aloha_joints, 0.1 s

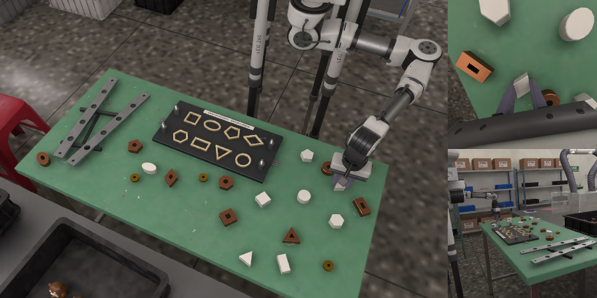R joints -83 91 98 117 -87 -82 -25, 635 183 24, 0 0 -100, -16 -99 0, 29. Torso joints 616. Base. Camera 1272 -89 1023, -57 -10 -81, -18 98 0
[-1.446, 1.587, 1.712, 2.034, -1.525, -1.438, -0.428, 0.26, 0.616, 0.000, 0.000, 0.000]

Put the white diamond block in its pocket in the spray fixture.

[-1.450, 1.610, 1.670, 2.048, -1.562, -1.465, -0.399, 0.00, 0.616, 0.000, 0.000, 0.000]
